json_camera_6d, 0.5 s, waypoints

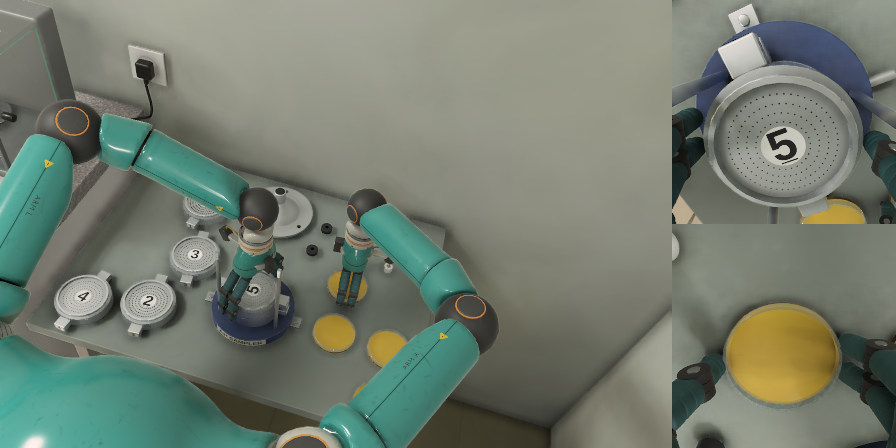R 27 125 1217, -13 66 74, -16 72 -67, 80, tips 0 -51 146, 12 46 147, -12 47 147. L -161 130 1115, -13 66 74, 64 -51 57, 115, tips 0 67 145, 12 -65 147, -12 -65 147. Base. Camera 999, 12 -66 -74
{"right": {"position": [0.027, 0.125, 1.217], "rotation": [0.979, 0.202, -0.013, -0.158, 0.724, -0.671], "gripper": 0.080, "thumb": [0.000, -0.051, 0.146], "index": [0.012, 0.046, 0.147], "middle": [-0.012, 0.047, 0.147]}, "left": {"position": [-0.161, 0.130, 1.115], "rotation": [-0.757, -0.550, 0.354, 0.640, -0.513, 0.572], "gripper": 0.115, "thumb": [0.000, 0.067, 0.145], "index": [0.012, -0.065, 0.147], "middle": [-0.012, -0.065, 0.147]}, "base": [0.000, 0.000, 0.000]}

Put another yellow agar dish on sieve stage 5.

{"right": {"position": [0.028, 0.119, 1.210], "rotation": [0.979, 0.202, -0.013, -0.158, 0.724, -0.672], "gripper": 0.064, "thumb": [0.000, -0.040, 0.146], "index": [0.012, 0.038, 0.147], "middle": [-0.012, 0.038, 0.147]}, "left": {"position": [-0.158, 0.114, 1.096], "rotation": [-0.757, -0.550, 0.354, 0.640, -0.513, 0.572], "gripper": 0.115, "thumb": [0.000, 0.068, 0.145], "index": [0.012, -0.065, 0.147], "middle": [-0.012, -0.065, 0.147]}, "base": [0.000, 0.000, 0.000]}
